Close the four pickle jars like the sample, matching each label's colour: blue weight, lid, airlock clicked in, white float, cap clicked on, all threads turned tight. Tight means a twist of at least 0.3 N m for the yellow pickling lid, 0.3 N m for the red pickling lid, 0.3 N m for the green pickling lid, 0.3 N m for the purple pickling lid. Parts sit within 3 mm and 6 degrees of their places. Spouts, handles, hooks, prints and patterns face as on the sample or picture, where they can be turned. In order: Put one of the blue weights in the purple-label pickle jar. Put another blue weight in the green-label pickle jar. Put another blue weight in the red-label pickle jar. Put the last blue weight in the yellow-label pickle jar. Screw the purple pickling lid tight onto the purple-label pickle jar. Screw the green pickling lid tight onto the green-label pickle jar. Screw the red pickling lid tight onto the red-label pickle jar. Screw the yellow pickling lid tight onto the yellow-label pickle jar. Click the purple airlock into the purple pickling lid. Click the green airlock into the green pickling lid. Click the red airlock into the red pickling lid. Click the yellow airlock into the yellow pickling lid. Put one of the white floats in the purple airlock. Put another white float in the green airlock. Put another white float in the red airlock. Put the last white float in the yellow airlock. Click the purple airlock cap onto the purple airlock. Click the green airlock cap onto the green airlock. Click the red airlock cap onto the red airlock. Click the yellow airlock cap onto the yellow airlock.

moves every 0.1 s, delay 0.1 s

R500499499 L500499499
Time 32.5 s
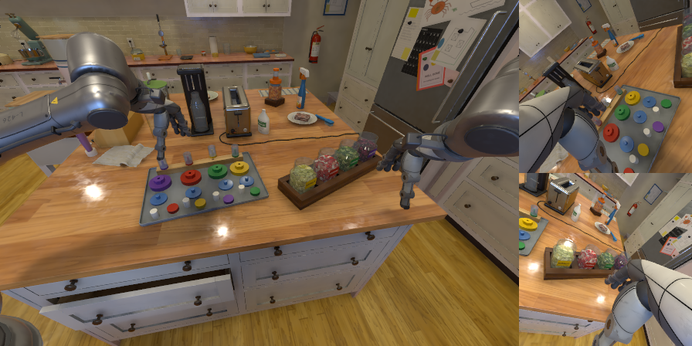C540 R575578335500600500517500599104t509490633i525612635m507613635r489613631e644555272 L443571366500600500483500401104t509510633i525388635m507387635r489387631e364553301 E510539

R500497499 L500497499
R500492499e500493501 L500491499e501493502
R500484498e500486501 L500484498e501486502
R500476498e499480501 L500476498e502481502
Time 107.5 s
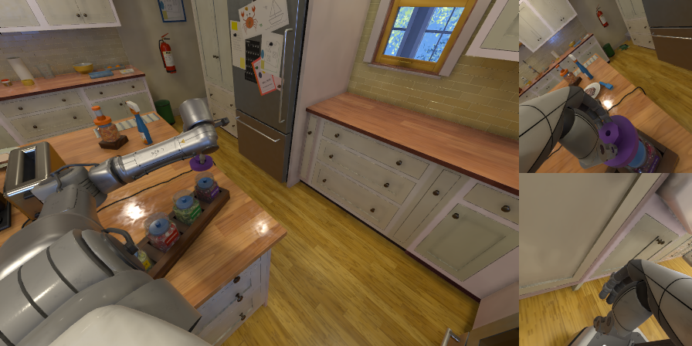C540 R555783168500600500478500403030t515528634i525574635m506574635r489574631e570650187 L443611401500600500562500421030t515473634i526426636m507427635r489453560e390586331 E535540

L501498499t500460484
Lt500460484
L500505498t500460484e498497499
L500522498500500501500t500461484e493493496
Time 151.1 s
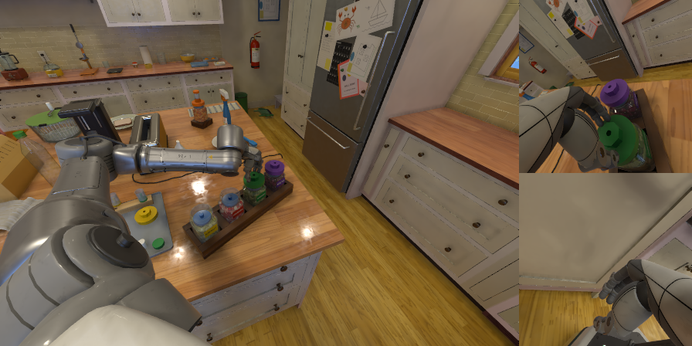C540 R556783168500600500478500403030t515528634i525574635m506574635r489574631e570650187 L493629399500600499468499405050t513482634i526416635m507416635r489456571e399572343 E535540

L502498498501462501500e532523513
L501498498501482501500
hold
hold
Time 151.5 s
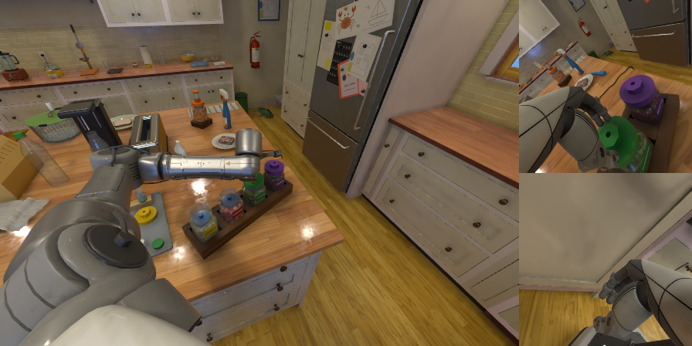C540 R555783167500600500478500402030t515528634i525574635m506574635r489574631e569650187 L492629399501600500512500401050t513482634i526416635m507416635r489456571e409582347 E535540

hold
hold
L502499500
L503499500
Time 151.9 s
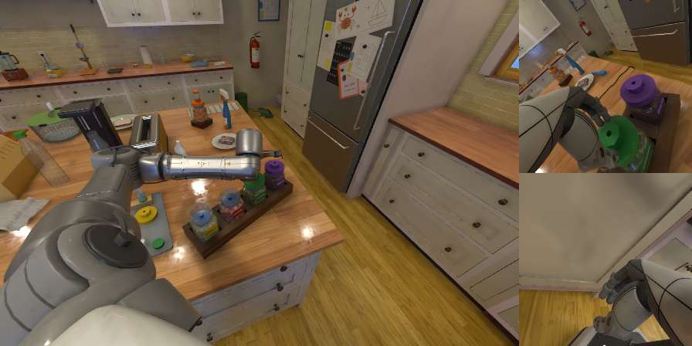C540 R555783168500600500478500403030t515528634i525574635m506574635r489574631e569650187 L493629399500600500512500401050t513482634i526416635m507416635r489456571e410582348 E535540

hold
hold
Lm500501500
L498500498t501496500i500504500m500504500
L497501498t501495500i500505500m500505500
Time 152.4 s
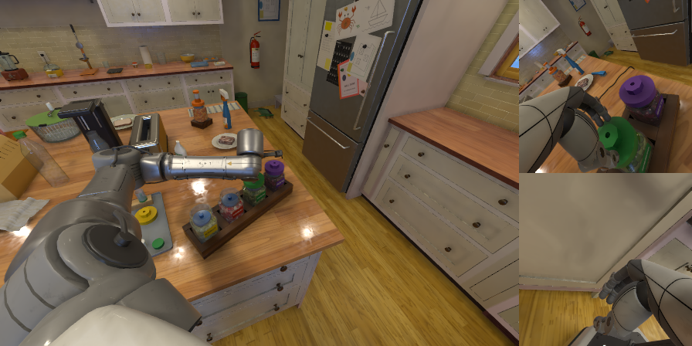C540 R555783168500600500478500402030t515528634i525574635m506574635r489574631e569650187 L493629399500600500512500401050t513482634i526416635m507416635r489456571e410582348 E535540

Li500505500m500505500
Lt501496500i500505500m500505500
Lt501497500i500505500m500505500
Lt501497500i500505500m500505500
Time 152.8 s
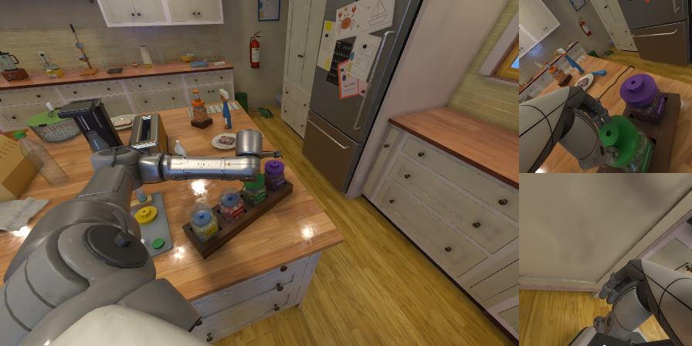C540 R555783168500600500478500403030t515528634i525574635m506574635r489574631e569650187 L493629399500600500512500401039t514477634i526422635m507422635r489456571e410582348 E535540

Lt501496500i499500500m500505500
Lt500499500i500501500m500501500
Lt501485497i499509498m500507497r500500499
L500499498500503501500t502473492i499516496m499513495r500500497
L500500499500519501500t503471491i498516496m499514494
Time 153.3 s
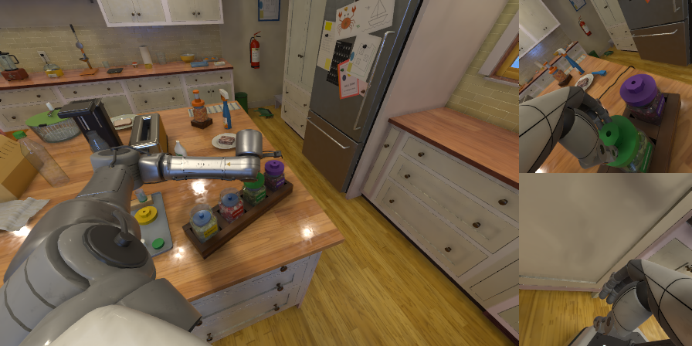C540 R555783167500600500478500403030t515528634i525574635m506574635r489574631e569650187 L492629399500600500512500401033t514475634i526424636m507426636r489456571e410582348 E535540

L500500499500537500500t503471490i498517495m499515494r500500497
L500500499500547499500t503469489i498518495m500515494r500500497
L500500499500550499500t503465487i497520494m500517493r500500497
L500500499500550500500t504462485i497522493m500519492r500500497
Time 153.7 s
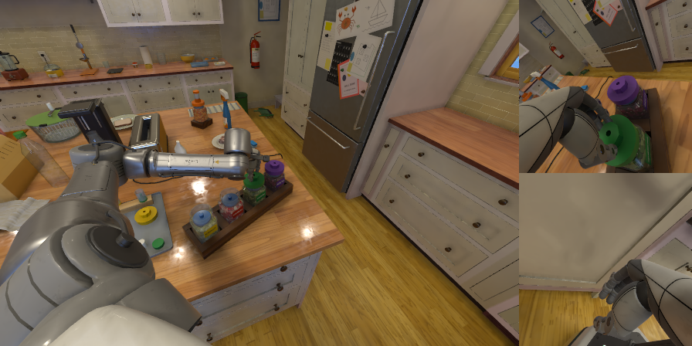C540 R555783168500600500478500402030t515528634i525574635m506574635r489574631e569650187 L493629399499600500470500404030t515473634i526425635m506428635r489456567e401576344 E535540

L501500498499550500500t504460484i497523493m499520492r500499497
L501500498499548499500t504461484r500499497
L500500499499546499500t504460484r500499497
L500500499500545499500t504460484r500499498
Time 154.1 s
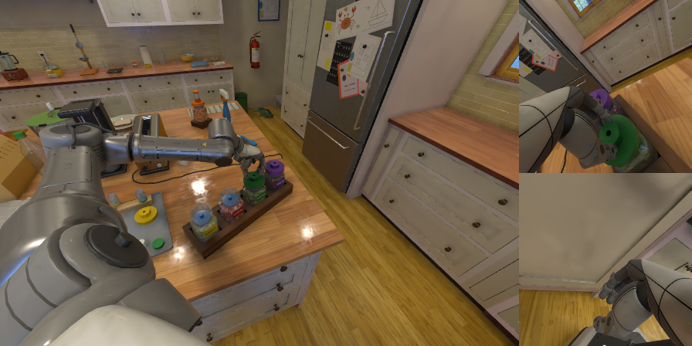C540 R555783168500600500478500403030t515528634i525574635m506574635r489574631e569650187 L493629399499600500416499446030t515473634i527426635m506428635r489456563e397563343 E535540

L500500498500545500500t504460484m500519492
L501500498500546500500t504460484r500498499
L501500498499548500500t504460484
L501500498499550500500t504460484
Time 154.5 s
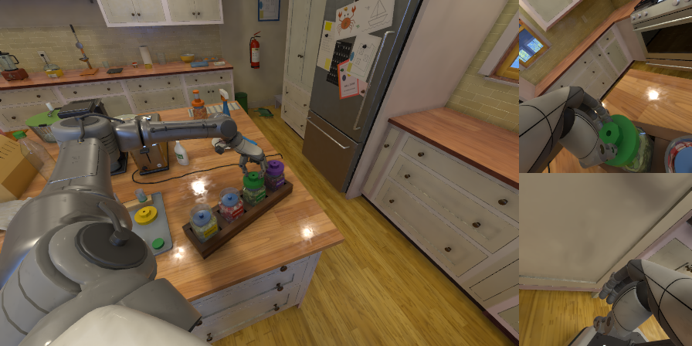C540 R555783168500600500478500402030t515528634i525574635m506574635r489574631e569650187 L493630400500600501400500506030t515473634i527426636m507428635r489454561e403562348 E535540

L501500497500550501500t504460484
L500500497500550501500t504460483i496523492e549511521
L500500497500550502500t504460483
L500500497500550502500t504460484
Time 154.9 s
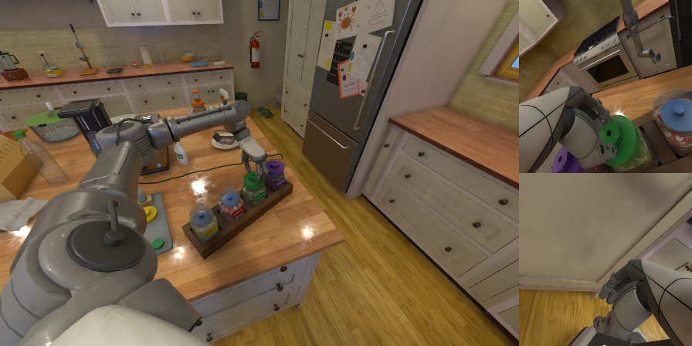C540 R555783167500600500478500402030t515528634i525574635m506574635r489574631e569650187 L493629399501600501428500569030t515473634i527426636m507428635r489453560e419569356 E535540

L500500498500550502500t504460484e549501513
L499500498500538502500t504460484
L499499498500519502500t504460483
Lt504460483
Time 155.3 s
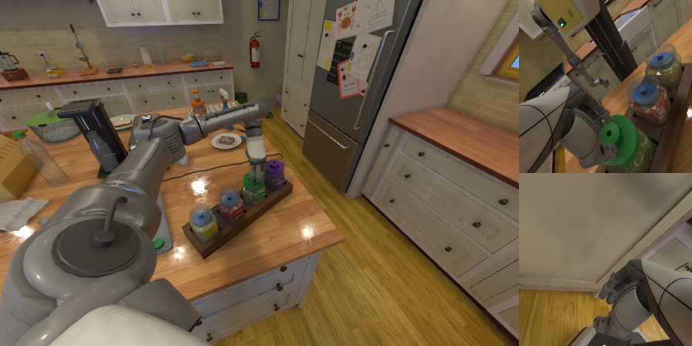C540 R555783167500600500478500402030t515528634i525574635m506574635r489574631e569650187 L493630399501600500484500599030t515473634i527426635m507428635r489453560e436570361 E535540

Lt504460483
Lt504462485i496521493m499518493
L499499499500501501500t501481495i498510497m499509497e503496500
L499499499500502501500t500501500i501500500m500501500e505492502
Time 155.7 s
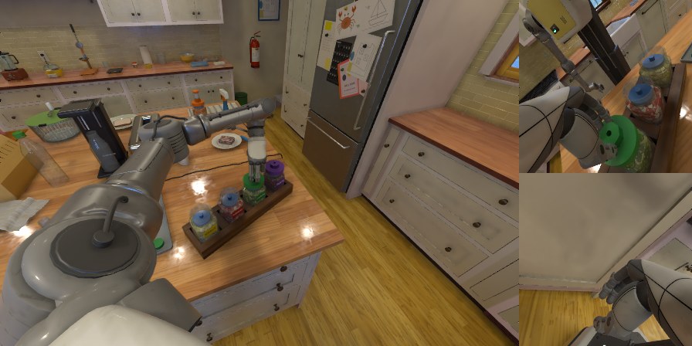C540 R555783167500600500478500403030t515528634i525574635m506574635r489574631e569650187 L494630399500600500488500599030t515473634i527426635m507428635r489453560e438570361 E535540

L498498499i500499500m500499500
hold
L498498499501499500500t500499500i500499500m500499500
L499498499501498500500t500500499i500499500m500499500e499496500
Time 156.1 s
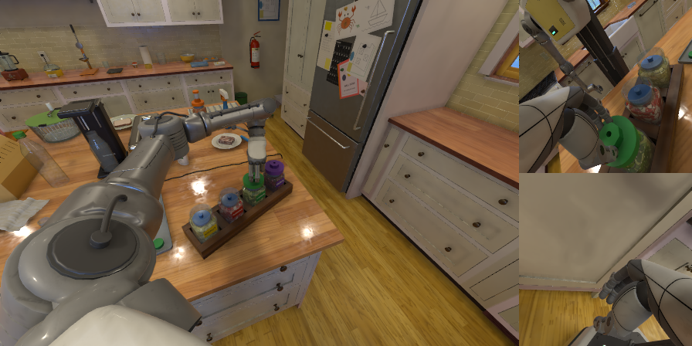C540 R555783167500600500478500403030t515528634i525574635m506574635r489574631e569650187 L493629399500600500490500600034t514476634i527424636m507426636r489453560e438568362 E535540

L499497499501485500500t499504499i500495499m500495499r500501501e490494499
L499498499500464500500t499507500i499493500m500491499r500502505
L498499499500449500500t499507500i499492500m500490499r500501506
L498499499500444499500t499504500i499496500m500495500r500501506
